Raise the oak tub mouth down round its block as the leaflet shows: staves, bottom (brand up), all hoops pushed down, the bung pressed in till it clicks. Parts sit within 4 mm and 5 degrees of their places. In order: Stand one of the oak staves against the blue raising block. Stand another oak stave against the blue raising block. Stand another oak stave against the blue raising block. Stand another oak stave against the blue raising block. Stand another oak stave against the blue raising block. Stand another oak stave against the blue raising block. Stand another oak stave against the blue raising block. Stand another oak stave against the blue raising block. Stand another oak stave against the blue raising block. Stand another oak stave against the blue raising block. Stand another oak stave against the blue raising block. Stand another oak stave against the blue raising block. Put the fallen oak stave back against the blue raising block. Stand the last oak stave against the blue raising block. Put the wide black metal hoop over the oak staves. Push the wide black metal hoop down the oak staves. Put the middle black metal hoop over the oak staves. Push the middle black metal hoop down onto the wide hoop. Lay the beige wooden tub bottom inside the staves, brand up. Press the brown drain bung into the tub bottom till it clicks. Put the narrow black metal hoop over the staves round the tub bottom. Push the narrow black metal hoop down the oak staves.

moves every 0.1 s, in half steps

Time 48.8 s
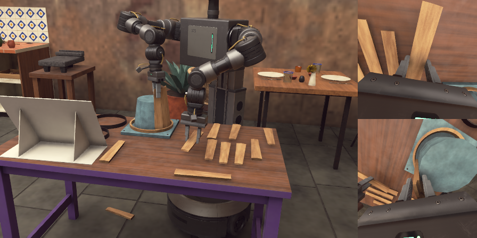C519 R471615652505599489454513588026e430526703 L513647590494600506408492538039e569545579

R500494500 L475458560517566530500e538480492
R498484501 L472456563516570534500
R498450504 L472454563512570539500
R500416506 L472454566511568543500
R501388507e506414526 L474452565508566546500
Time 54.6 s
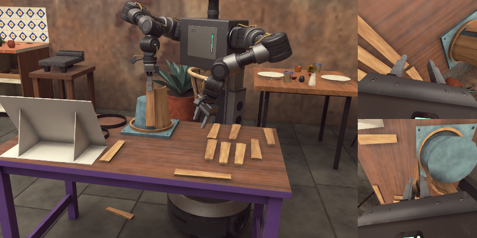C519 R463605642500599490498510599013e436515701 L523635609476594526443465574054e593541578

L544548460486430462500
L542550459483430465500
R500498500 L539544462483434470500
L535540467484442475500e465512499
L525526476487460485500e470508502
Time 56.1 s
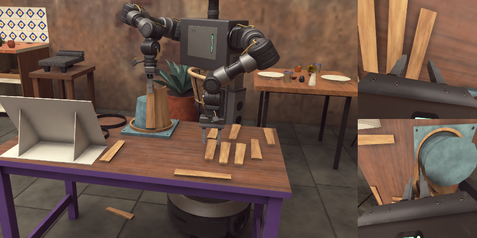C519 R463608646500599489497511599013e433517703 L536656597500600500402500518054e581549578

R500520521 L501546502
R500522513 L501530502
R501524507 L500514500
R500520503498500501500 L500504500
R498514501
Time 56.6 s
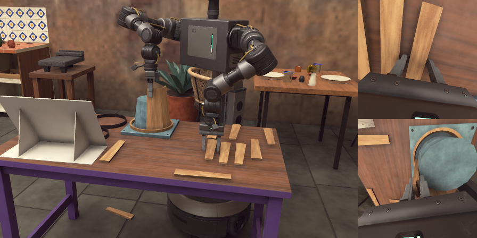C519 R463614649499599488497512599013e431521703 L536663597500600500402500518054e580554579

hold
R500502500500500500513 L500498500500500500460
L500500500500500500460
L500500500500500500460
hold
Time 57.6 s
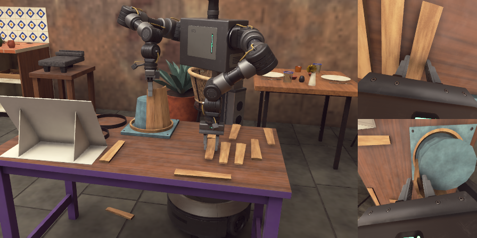C519 R463611650499599488497512599026e431520704 L536661597500600500402500518039e580553578

R501390507 L495450504501504502500e503464497
R502368509500504497500 L487434509501510504500
R501390502499516490500 L469430519500524513500
R499432493502530480500 L452436530500538518500
R496472483505548469500e485508513 L435442537498550525500
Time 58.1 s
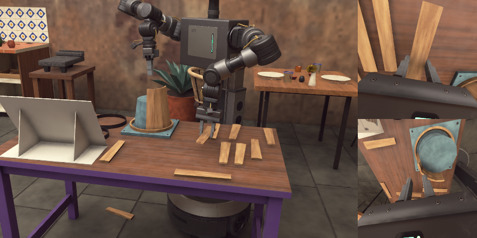C519 R463586650507599488514511598026e431505711 L529645602490599501408490539039e582544578

R494494474509562464510 L424444541496556529500
R494504471513568460500 L423446542493558532500
R497504471515568459500 L424444544489558533500
R498502473520568459500 L425444545487558534500e494488500
R498502473524566461500 L424442546484556534500e490488501
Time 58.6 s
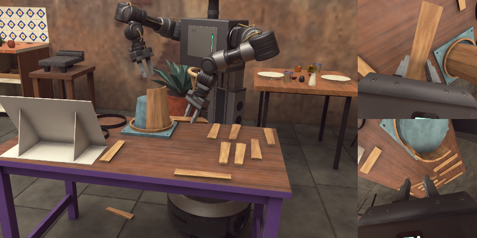C519 R462586642535593489568482571036e425516711 L508630613463593505447474581039e581540578

R497502471529562460500e498538486 L424444544480554535500e486494502
R497502471532560460500e504532483 L426444542477552535500
R495502473536560462500e509530479 L427442544475550535500
R497500471539558462500e515528474 L427442544472548535500
R496500474540552463500e524520469 L431446543470544533500
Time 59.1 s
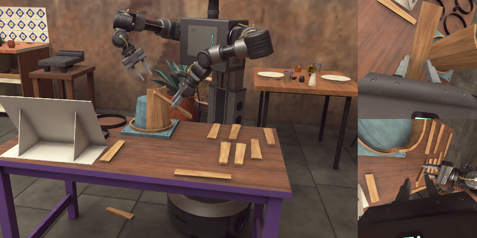C519 R461586635561579490579441515036e427524706 L489615625438578508496487599039e576539578

R496500477537542469500 L439452536472538529500
R498500486524528479500 L460466524481524521500
R501500492514516488500 L480482514491512511500
R500498497506506495500 L494492505497506505500
hold
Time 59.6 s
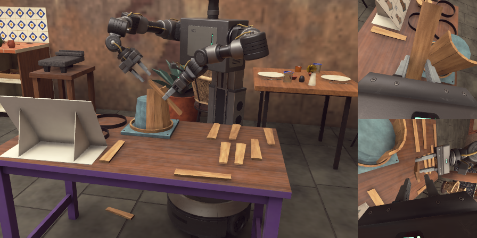C519 R460586632570571491570430491036e432528700 L481609629430571509513500599039e572541579

L500500500
hold
hold
R503504500
R508508501
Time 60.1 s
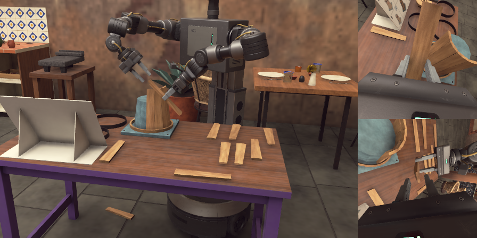C519 R461587632570571491571430491036e432528700 L481609629430571509513500599039e572541579

R521520497
R533532496
R539540496
R536538496e494532502
R526526496499500498500e497522503
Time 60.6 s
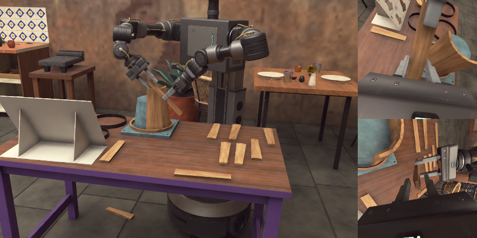C519 R469596631570571491571430491036e431535700 L481609629430571509513500599039e572541579

R514514498e500512503
hold
R501502502500500500464
hold
hold
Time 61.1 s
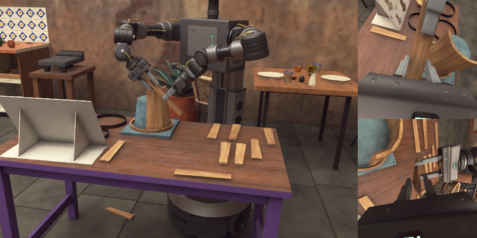C519 R470597630570571491570429491023e430537701 L481609629430571509513500599039e572541579

hold
hold
hold
L501500502500500500515
hold
hold
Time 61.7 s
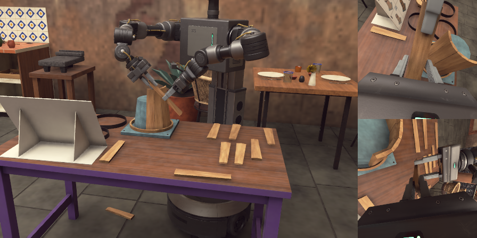C519 R470597631570571491570429491013e430537701 L481609629430571509513500599053e572541579

hold
L502496499
L514486498
L530474495502498499500
L548476488505494493500
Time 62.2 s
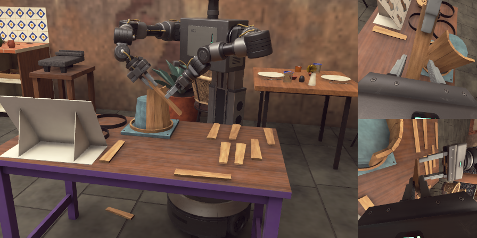C519 R470597630570571491570429491013e430537701 L485606628430571509512499599054e575539578

R505498503 L561488479511486488500
R522496513497494508500 L572520465522472479500
R542492527492486515500 L579550454529460470500e552494500
R561484550488478526500 L587568447530452464500e543498501
R572478572486470533500 L590570445529448463500e541504502
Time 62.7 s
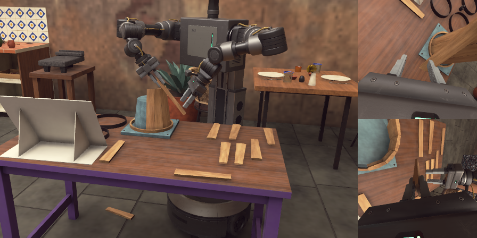C519 R480595638560580494580440504013e427535704 L506615617447584506477478595054e589536578

R567476588484462537500 L591570443527446464500e537508503
R553476597487458537500e502438512 L593570442524444464500
R532472602490458537500e506414516 L593570442521442463500
R514474609493456538500e510404521 L594572444517440462500
R492476614496456535500e513402528 L594570444511438464500
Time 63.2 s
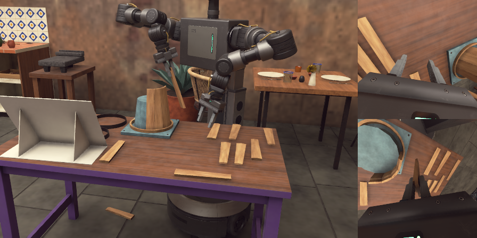C519 R490588664530595501587473542013e427517709 L530634602474597504426478564054e598539579

R475480616500456534500e514402535 L591566443507438465500
R464504606502462530500e508438528 L588564446506440466500
R463538586502470524500e499484511 L581558450501446470500e506532500
R473574552503482513500e495532488 L558542464499460477500e504532499
R484594521502490506500 L535526476498474486500
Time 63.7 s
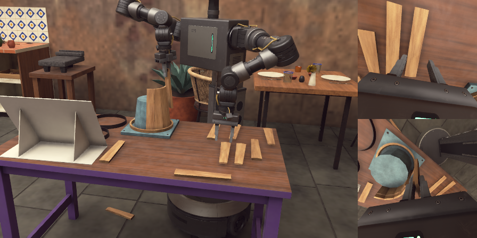C519 R483597685509599506576489564013e427507713 L550648590498600500403498522054e601545579

R494576505 L514512488
R498544501
R501518502 L501498502500500500500
hold
hold
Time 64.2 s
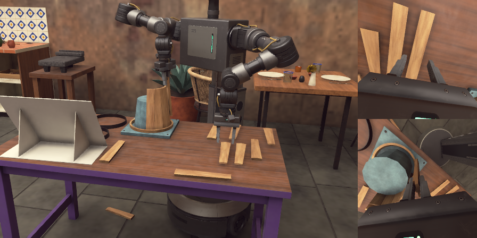C519 R483606686508599506576490565013e427516710 L551649589500600500402500519054e601546579

hold
R496502498 L498506501
R493504495 L498514501
R485512489503502500500 L500532500
R479518484 L502546499499502498500
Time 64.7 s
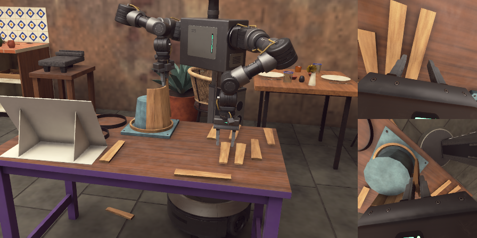C519 R480608684508599507576489564013e426518710 L551654589500600500402500519054e600548579

R479520481502500499500 L502552499
R481518484 L499548498
R489520493 L500532500
R496524498500500500500 L500514500
R500520500
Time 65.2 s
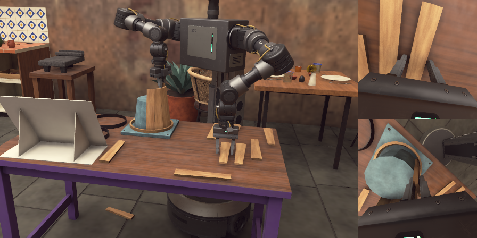C519 R477614681509599508576488564013e425523709 L551663589501600500402501520054e597554579

R500512500 L500500500
R499506498
R500502500500500500513 L498500501500500500460
R500502500 L498500501500500500460
L500500500500500500460
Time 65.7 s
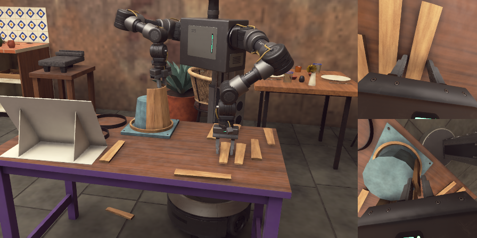C519 R477615681509599508576488564026e425524709 L551663589500600500402501520044e596554579

L500500500500500500460
R500500500 L500500500500500500460
hold
R500496500 L500496500
R499478498 L500478500
R499450498 L497456503500502503500
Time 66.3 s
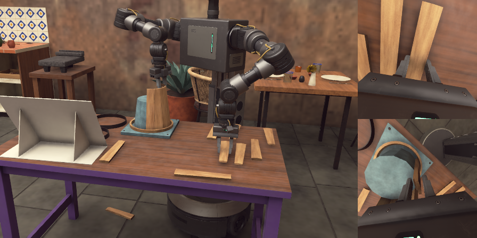C519 R477612681509599508576488564026e425523709 L551660589500600500402500520039e597553579

R495402497e505420527 L485434510500510506500
R494370492500504497500e516380544 L468422522501520510500
R489380478499510493500e513396546 L439424536500536518500e496462498
R486416462500518484500e501448536 L417438550499552527500e485472497
R479460439501530476500 L399442557496560532500
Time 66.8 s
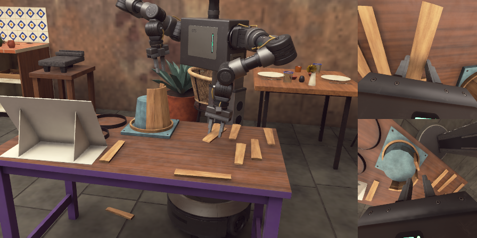C519 R474586675517598506581483556026e427502719 L537642598484599501414486549039e598544579

R473492426502538472500 L393444560493562532500
R471504420502540469500 L390442559487562534500
R473504418504540468510 L394440561484562537500
R475504419506540466500 L396436563480562538500
R477504420508538467500 L397436561477558538500e454492495
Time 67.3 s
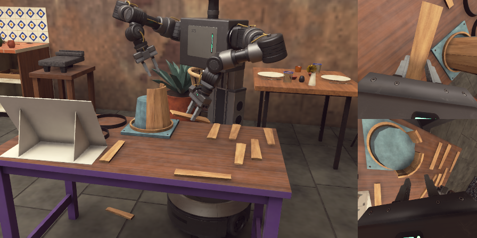C519 R467586654546589499586456524036e422513717 L509626614455589505461476589039e589542578

R474504417511538467500 L394436561474556538500
R473502418513536466500 L394438561471554537500
R475502424514534467500 L403442556470550536500
R480502433512528471500 L417448550470542533500
R488500455507518481500 L443462535478528524500
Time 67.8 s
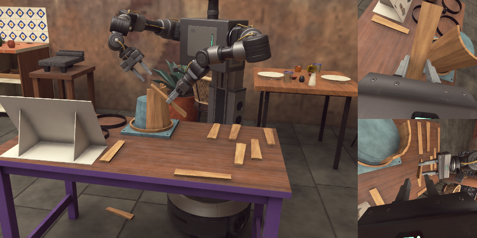C519 R461587634568573492572431494036e428524705 L484611628433573508509497600039e574543578

R495500475504510489500 L469478519489514515500e483500504
R498498491 L488492508e494496502
L497498503498502501500
R500500500
hold
hold
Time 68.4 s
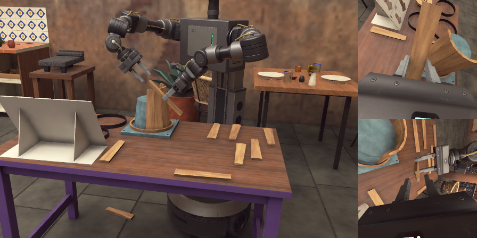C519 R460587632570571491570429491036e431526702 L481610630430571509513501599039e572542579

R503504500
R510510499
R523522499
R533534498
R537540497500502500500
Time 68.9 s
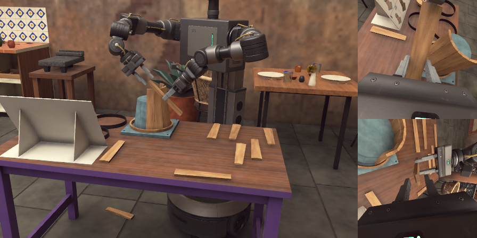C519 R465591632570571491570429491036e430530702 L481610630430571509513501599039e572542579

R536540496
R526528496
R514514498
R506504500
R501500502500500500464
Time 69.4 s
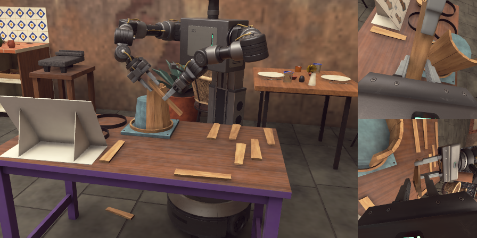C519 R470597631570571491570429490036e429536702 L481610630430571509513501599039e572542579

hold
R500500500
hold
hold
R500500500500500500500
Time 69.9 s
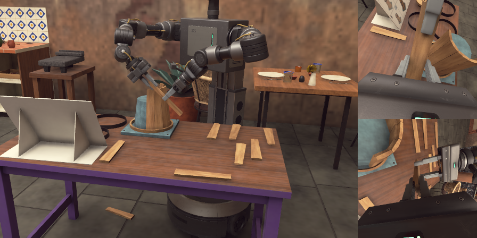C519 R470597631570571491570429490013e429536702 L481610630430571509513500599039e572543579

L501498502500500500515
hold
hold
hold
L503498500
L516486497
